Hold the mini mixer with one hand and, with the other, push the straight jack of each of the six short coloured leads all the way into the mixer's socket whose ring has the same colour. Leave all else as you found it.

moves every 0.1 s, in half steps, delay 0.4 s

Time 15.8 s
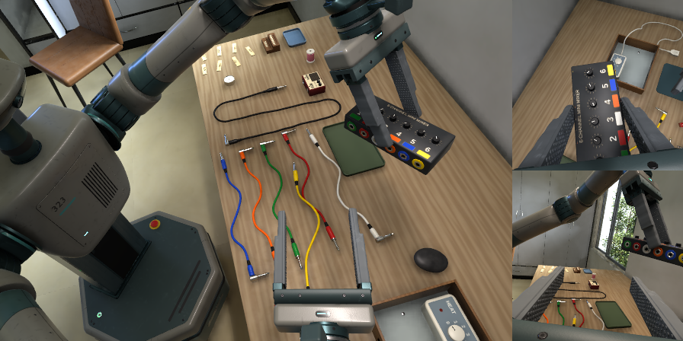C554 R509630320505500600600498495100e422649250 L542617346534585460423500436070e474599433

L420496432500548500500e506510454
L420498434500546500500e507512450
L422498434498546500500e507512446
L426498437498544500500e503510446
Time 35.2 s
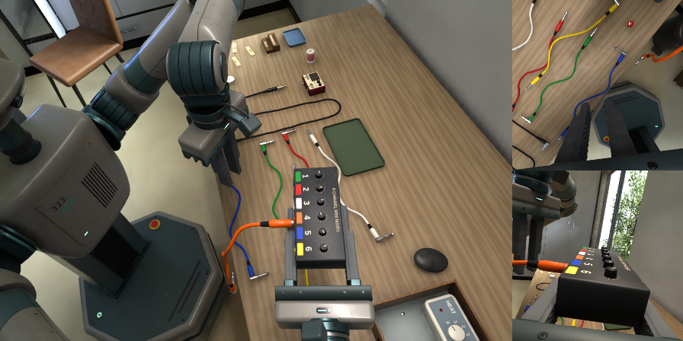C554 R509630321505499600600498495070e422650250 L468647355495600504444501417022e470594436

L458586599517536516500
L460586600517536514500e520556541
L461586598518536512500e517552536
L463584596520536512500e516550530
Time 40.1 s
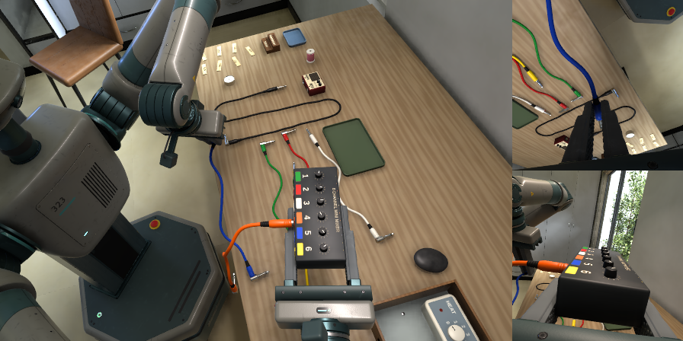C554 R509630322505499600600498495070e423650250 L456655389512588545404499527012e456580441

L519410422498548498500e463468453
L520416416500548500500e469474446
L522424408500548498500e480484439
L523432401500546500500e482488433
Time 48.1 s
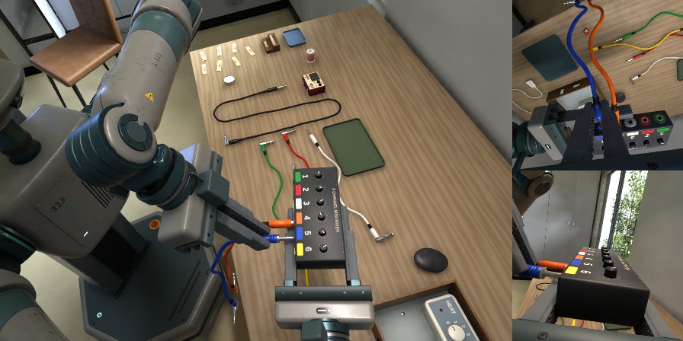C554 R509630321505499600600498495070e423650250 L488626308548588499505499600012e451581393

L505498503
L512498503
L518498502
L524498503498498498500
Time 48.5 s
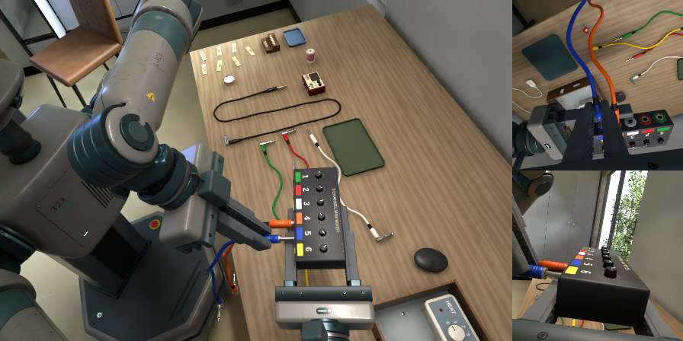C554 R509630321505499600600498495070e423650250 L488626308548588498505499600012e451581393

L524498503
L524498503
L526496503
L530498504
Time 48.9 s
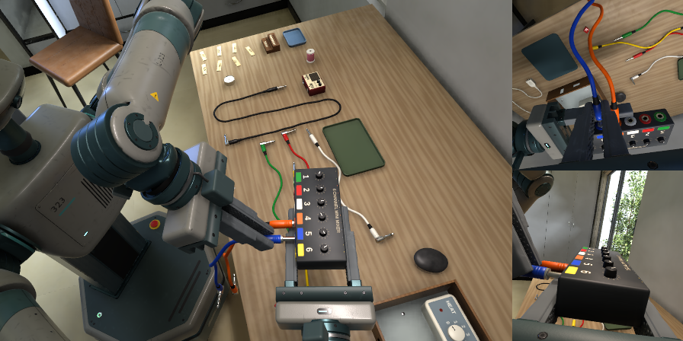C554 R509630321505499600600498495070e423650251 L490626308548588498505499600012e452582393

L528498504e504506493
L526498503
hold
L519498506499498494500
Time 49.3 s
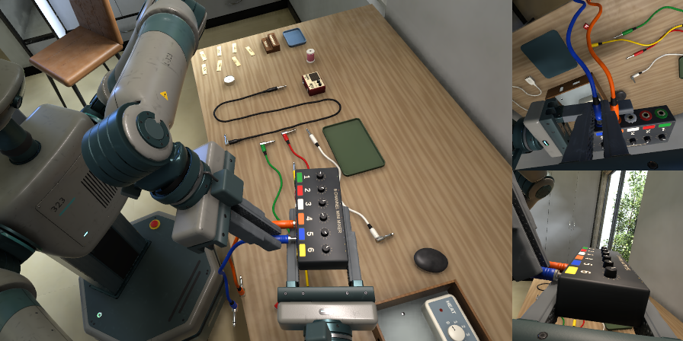C554 R509630321504499600600499496070e423649251 L493626308548588498505500600012e453583392

hold
hold
hold
hold
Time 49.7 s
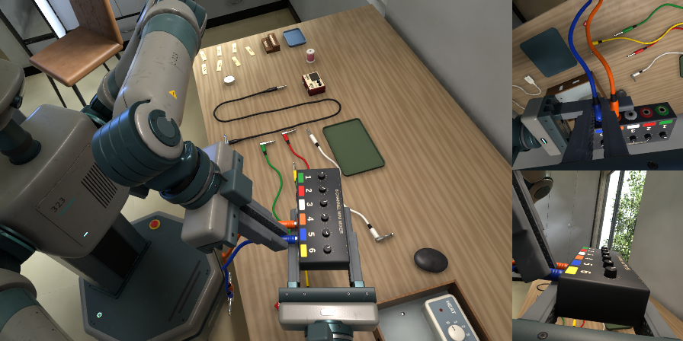C554 R510630321504499600600500496070e424649252 L494626307547588498505500600012e453582392

hold
hold
hold
hold
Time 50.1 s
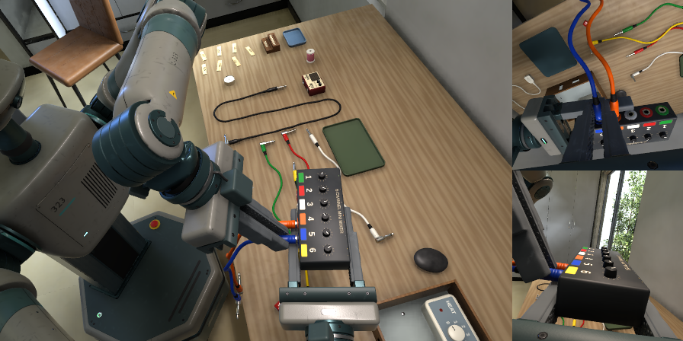C554 R510630321504499600600499496070e424649252 L494626307547588498505500600012e453582392

hold
L507498506
L496498507501498496500
L489498506
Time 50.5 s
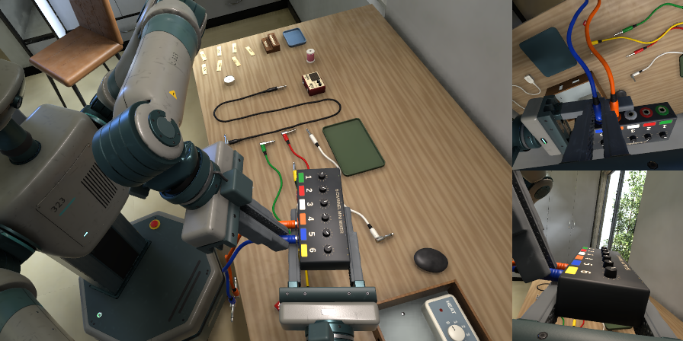C554 R510630321504499600600499496070e424649252 L494626307547588498505500600012e453582392

L485498505500500498510
L487498503500500500507
L489492504
L485464505
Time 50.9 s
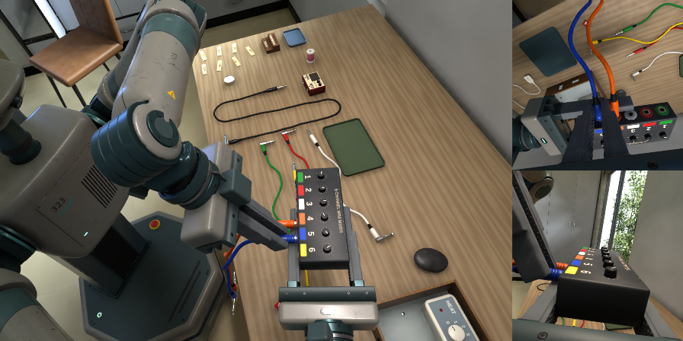C554 R509630321504499600600499496070e423650251 L494626308548588498504499600012e452582392

L478432510500498502500
L471414529501486506500e464476486
L473420548499474514503e466478487
L485448572500464518500
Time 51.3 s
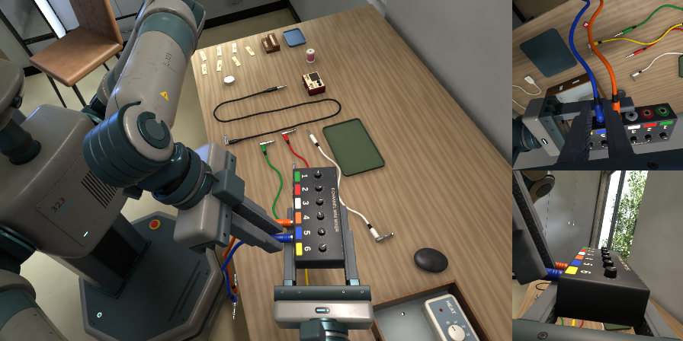C554 R509630321505499600600497495070e422650250 L492626308548588498505500600018e452581393

L496480587497460522500
L505508593497460522500e517494547
L509526594495460522500e520494558
L506538587493460521500e525500563
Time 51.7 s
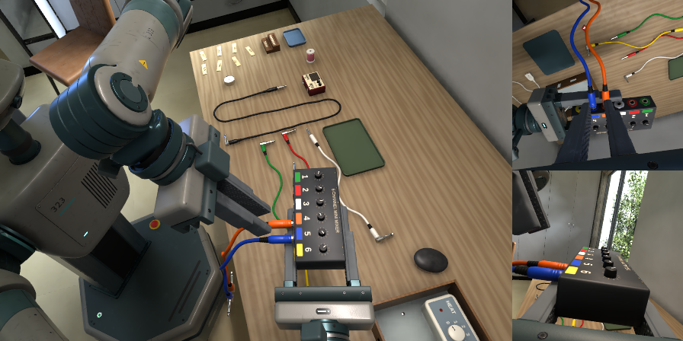C554 R509630321505499600600497495070e423650250 L488612313544590502495500600022e446577392

L505548581491458521500e539514566
L506558575491458521500e545522565
L508564569491458521500e547528567
L505568564490460520500e545530569
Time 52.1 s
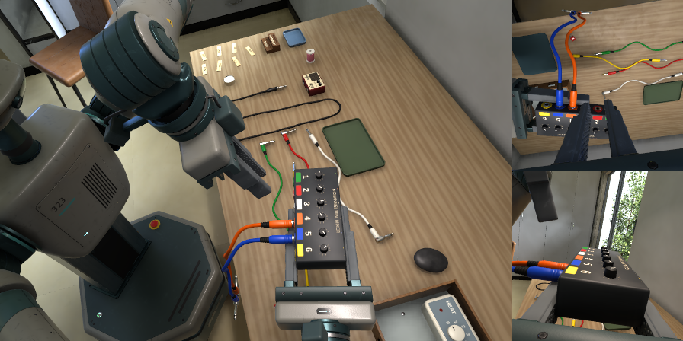C554 R509630321505499600600497495070e423650250 L489615330528595509468500595022e449576403

L504568560488460520500e542532572
L502570556486460517500e539534574
L504574550484460517500e539536574
L504580540484460517500e544546573
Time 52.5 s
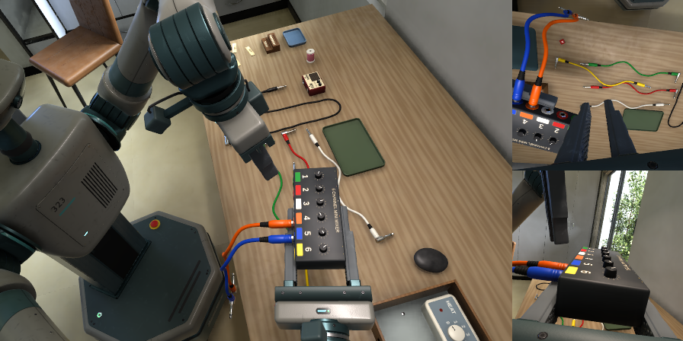C554 R509630321505499600600497495070e422650250 L490624341516598509448500585022e456579416

L504584531483460515500e545552569
L504586521483460515500e542554562
L505588513481458512500e535550559
L505588505481458512500e530548551
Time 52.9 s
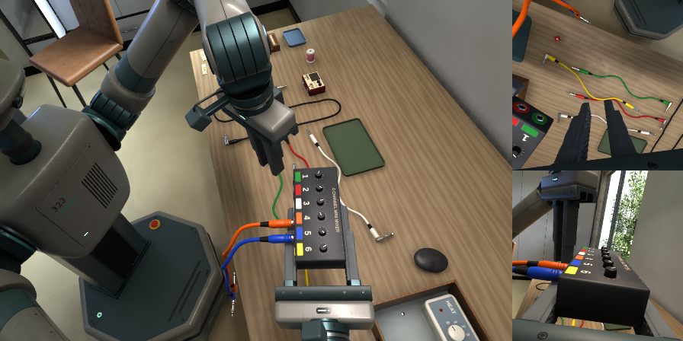C554 R509630321505499600600497495070e422650250 L491639351502600502426500568022e463585430

L505588497479460510500e527548547
L504588489479460510500e524546540
L506588483478460508500e523546536
L507588477478460506500e520542531
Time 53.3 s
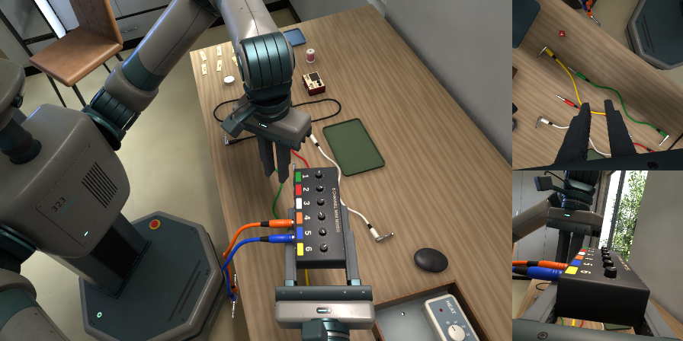C554 R509630322505499600600497495070e422650250 L493653354496600492413500550022e469593441

L506586473477460503500e519540527
L507584469477460503500e517536518
L507584467477460503500e516532514
L509584467477460501500e516528503
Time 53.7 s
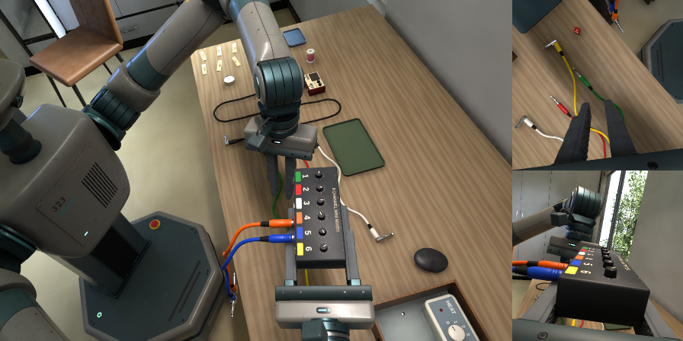C554 R509630322505499600600497495070e422650250 L494669352494597478404500527022e472601449

L509582465478460499500e518532500
L507580467480464498500e524538495
L506572471482470496500e528552492
L504548480488482497500
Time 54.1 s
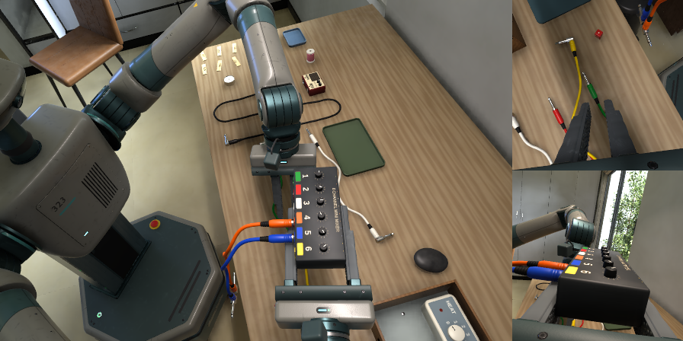C554 R509630322505499600600497495070e423650250 L496685346499593464400500502022e475606451

L500522490
hold
hold
hold
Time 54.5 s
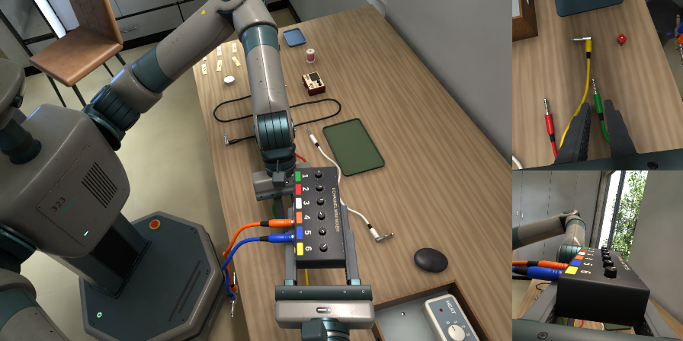C554 R509630322505499600600497495070e422650250 L498700340509589454402500480022e478613451

hold
hold
L498498500
L498498498
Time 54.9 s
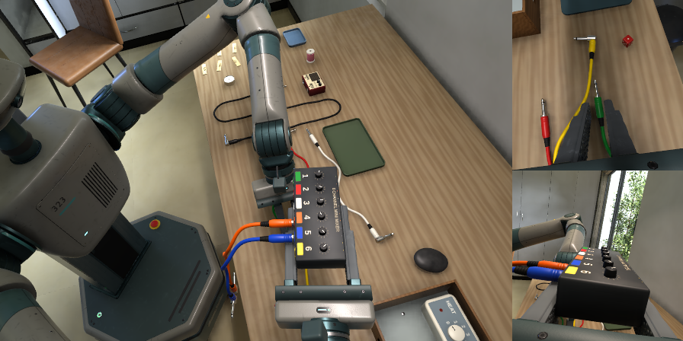C554 R509630322505499600600497495070e422650250 L498701340510588454402500479022e479613451

hold
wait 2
L496510499502498500500
L496524499502496500500
L494532499
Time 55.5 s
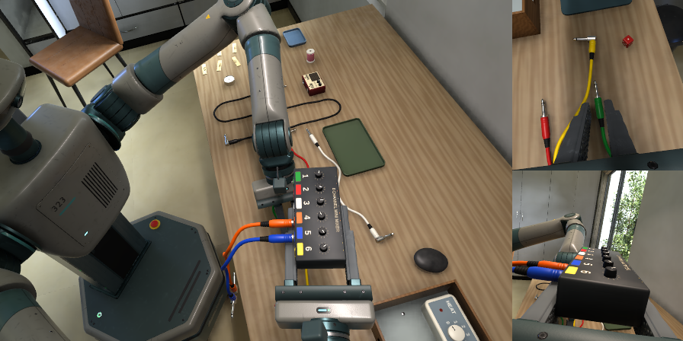C554 R509630322505499600600497495070e422650250 L498701340510588454402500479022e479613451

L496530501e513528495
L496526501500498500500e515532497
L498522502e514534501
Le511524498
hold
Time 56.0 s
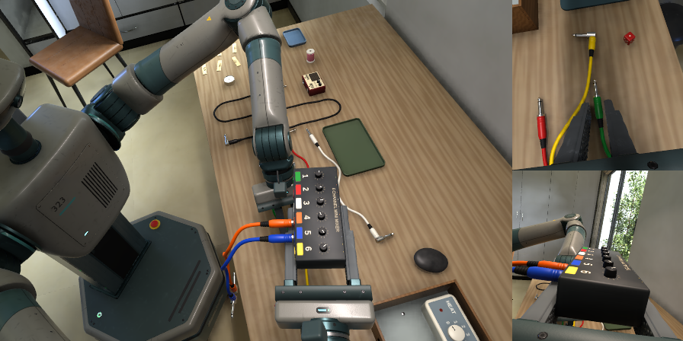C554 R509630322505499600600497495070e422650250 L497705339510589455403500478022e480615449

L498500500500500498479
hold
hold
hold
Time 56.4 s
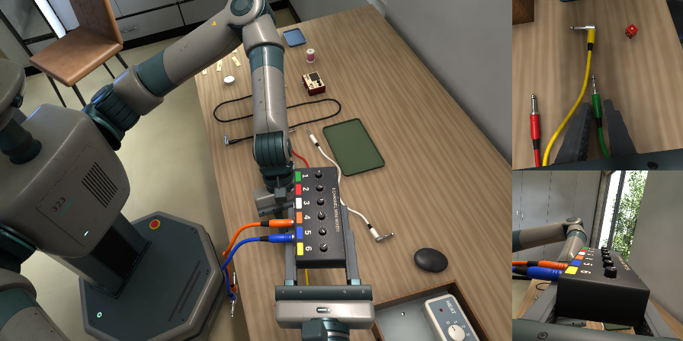C554 R509630322505499600600497495070e422650250 L497709340510589455403500477022e481619450

hold
hold
L496468511
L493434521
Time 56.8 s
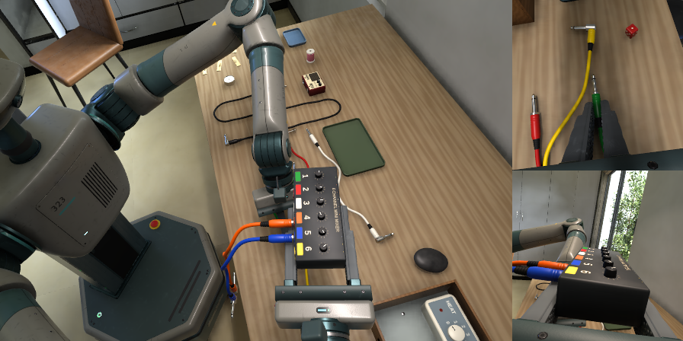C554 R509630322505499600600497495070e422650250 L497709340511589455403500477012e481619449

L491398533500498500500
L488384538500494500500e466456546
L489380541500482500500e458444542
L492378539500470500500e452434535
L494380540500460500500e449432526
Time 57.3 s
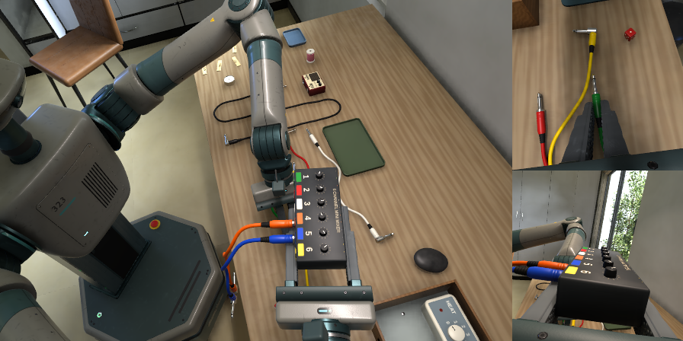C554 R509630322505499600600497495070e422650250 L497697343512588455403500476012e479616454

L494380540500458500500e446432521
L493380541500456500500e445434517
L493380541502456500500e444434513
L493380541502456500500e443436506
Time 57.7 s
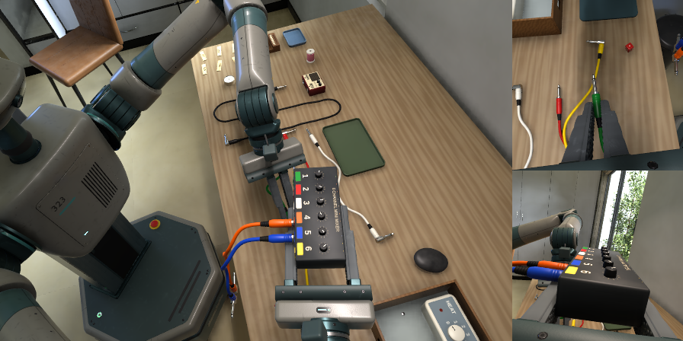C554 R509630322505499600600497495070e422650250 L496679350518588456408500462012e470605462

L492378537500456498500e443436500
L489378532500456498500
L484376525500456498500e461450481
L481376514502456500500e464450468
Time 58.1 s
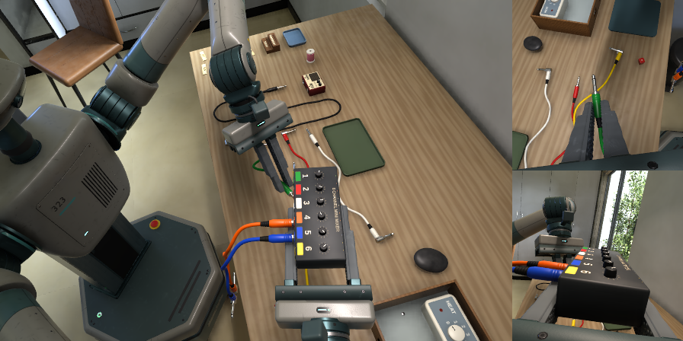C554 R509630322505499600600497495070e423650250 L495658357529588463421500439012e460593466

L475380501500456500500e472452451
L469386481500456498500e472446429
L462396459500456498500
L457416435500456498500
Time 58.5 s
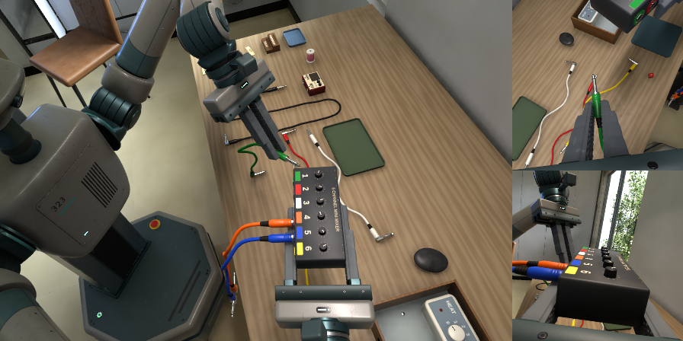C554 R509630322505499600600497495070e423650250 L493634362539588473443500418012e451583464

L453436414500456498500
L454460400500456498500e450444350
L459480397500458498500e453458347
L476516409500464498500e471480367
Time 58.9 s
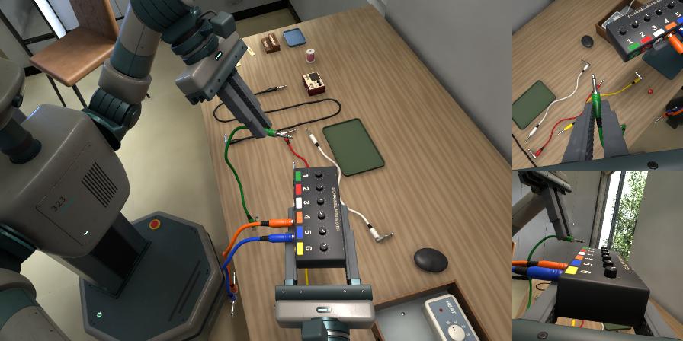C554 R509630322505499600600497495070e423650250 L486617354545588485467501406012e444572451

L495548427498472498500e495500397
L515570458498484500500e517512438
L522568482
L517548497
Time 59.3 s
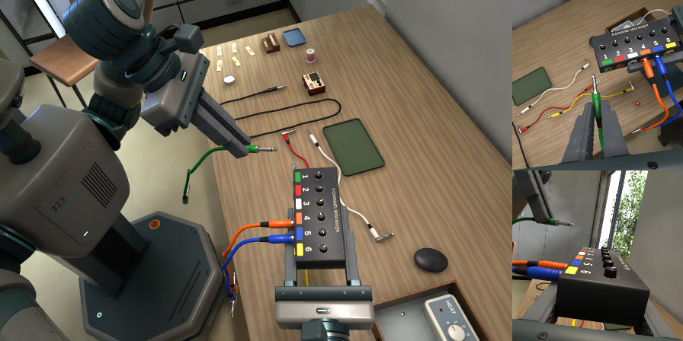C554 R509630321505499600600497495070e423650250 L480614339548588496489502401012e436564425

hold
L500504502
hold
hold
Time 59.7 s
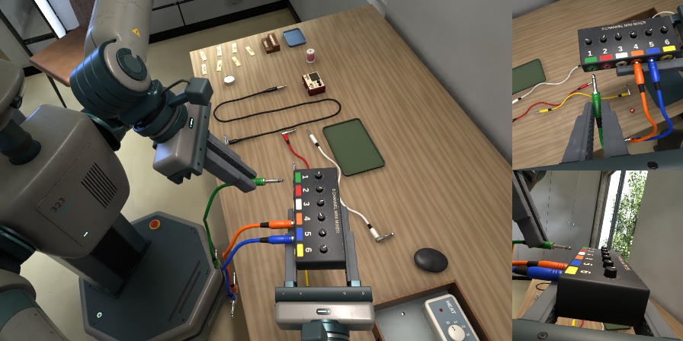C554 R509630321505499600600497495070e423650250 L484626333548588500496501400012e439566418

hold
hold
hold
L497496503
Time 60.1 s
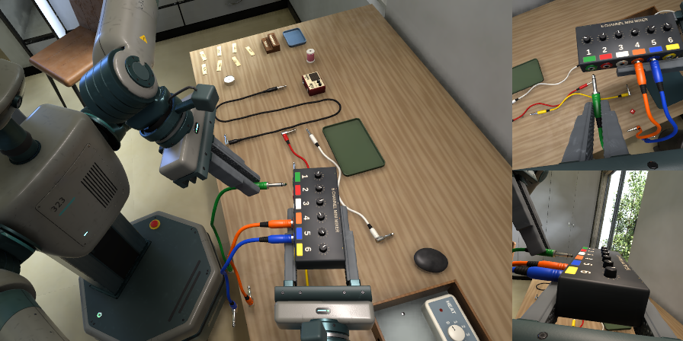C554 R509630321505499600600497495070e423650250 L484626333548588499496501400012e439566418

hold
hold
hold
hold
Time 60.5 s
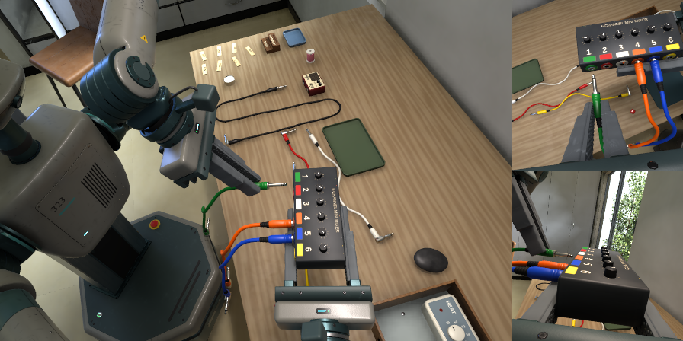C554 R509630321505499600600497495070e423650250 L484626333548588499496501400012e439566418

hold
hold
hold
hold
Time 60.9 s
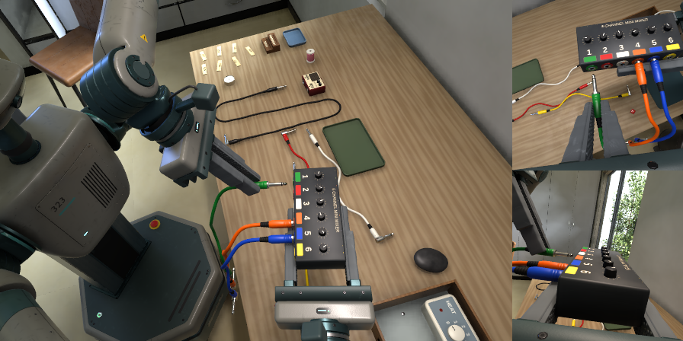C554 R509630321505499600600497495070e423650250 L484626333548588499496501400012e439566418

hold
hold
hold
hold
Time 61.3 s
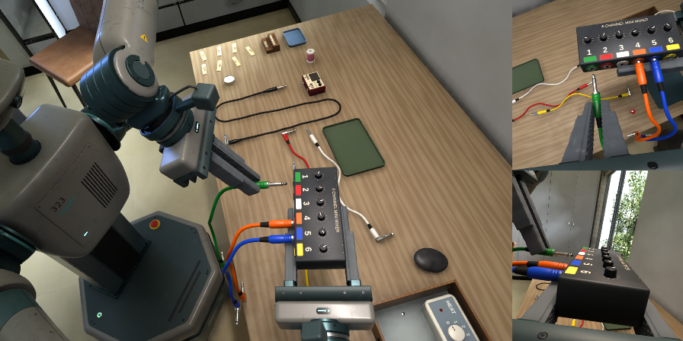C554 R509630321505499600600497495070e423650250 L484626333548588499496501400012e439566418

hold
hold
hold
hold
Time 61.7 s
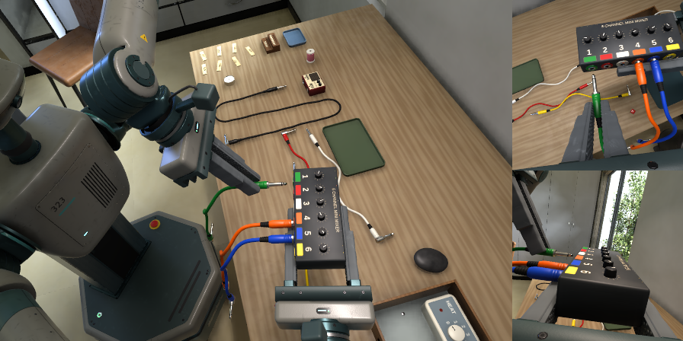C554 R509630321505499600600497495070e423650250 L484626333548588499496501400012e439566418

hold
hold
hold
hold
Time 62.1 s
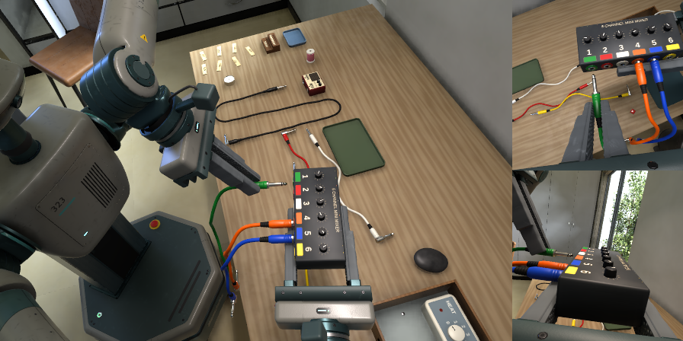C554 R509630321505499600600497495070e423650250 L484626333548588499496501400012e439566418

hold
hold
hold
hold
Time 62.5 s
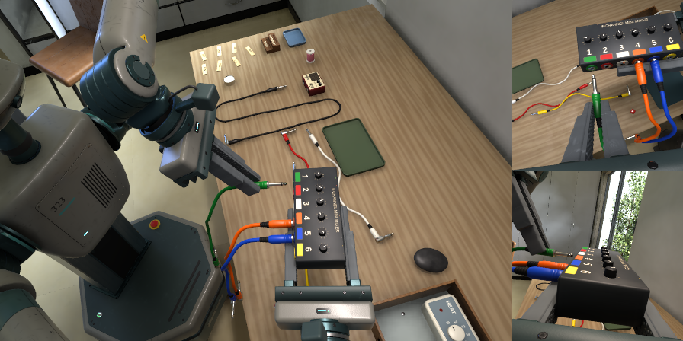C554 R509630321505499600600497495070e423650250 L484626333548588499496501400012e439566418

hold
hold
hold
hold
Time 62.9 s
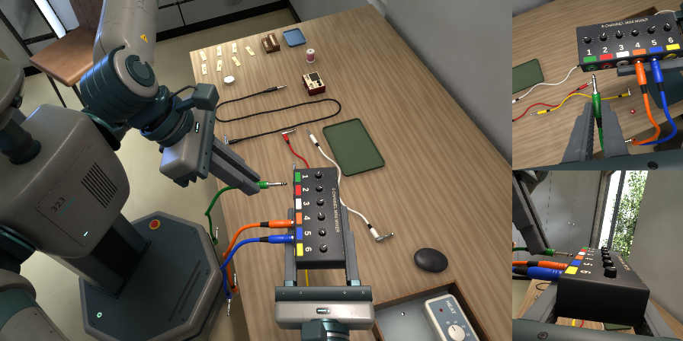C554 R509630321505499600600497495070e423650250 L484626333548588499496501400012e439566418

hold
hold
hold
hold
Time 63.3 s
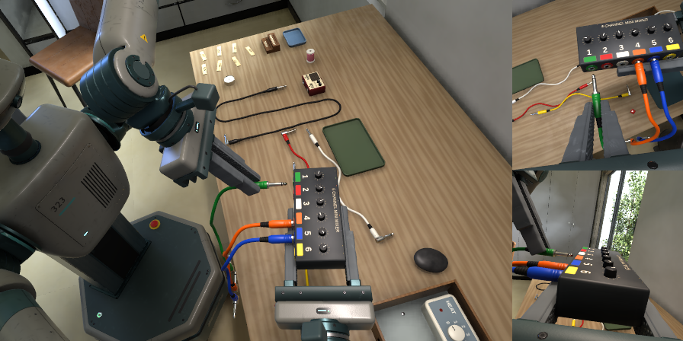C554 R509630321505499600600497495070e423650250 L484626333548588499496501400012e439566418

hold
hold
hold
hold
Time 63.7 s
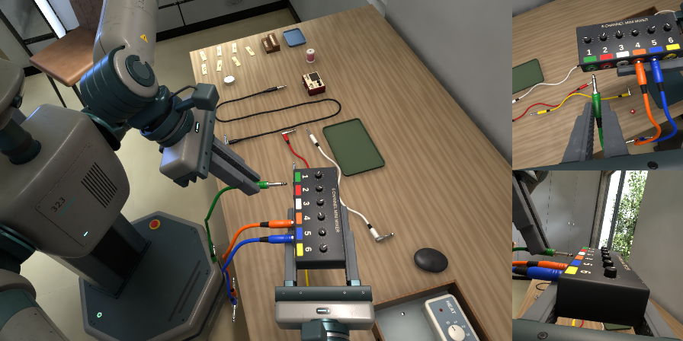C554 R509630321505499600600497495070e423650250 L484626333548588499496501400012e439566418

hold
hold
hold
hold
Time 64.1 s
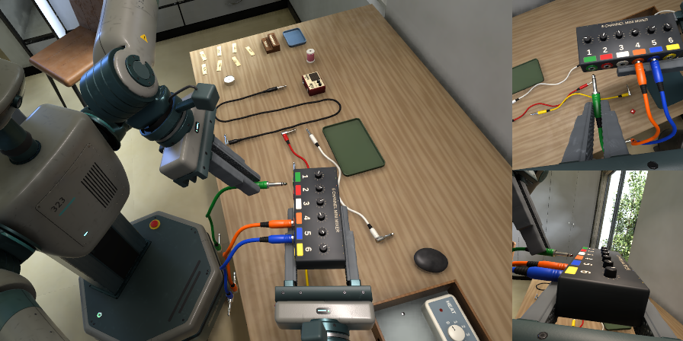C554 R509630321505499600600497495070e423650250 L484626333548588499496501400012e439566418

hold
hold
hold
L505498503
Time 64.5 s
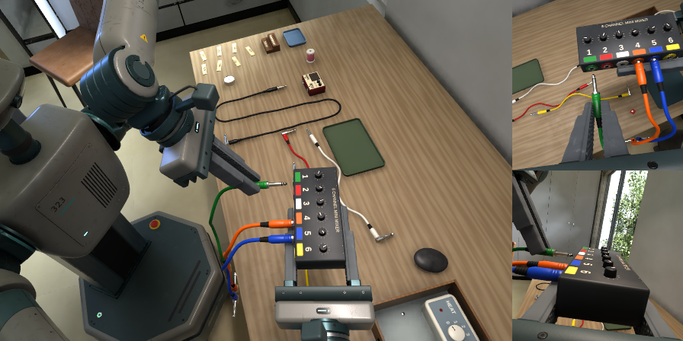C554 R509630321505499600600497495070e423650250 L484626333548588499496501400012e439566418

L511498504
L516498503
L516498503498502500500
L518498502
